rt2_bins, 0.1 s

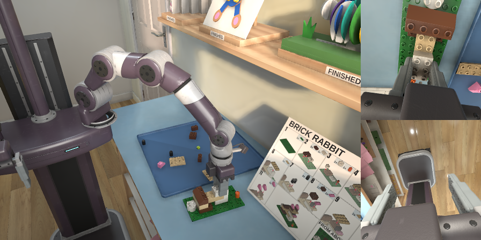R 334 -99 260, 0 0 -100, 0 -100 0, 94. L 428 486 64, 0 1 -100, -99 12 0, 30. Base. Camera 974 114 742, -78 34 -52, 43 90 -5

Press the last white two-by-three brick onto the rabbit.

0 128 128 128 128 128 128 0 128 128 128 128 128 128 255 128 128 128
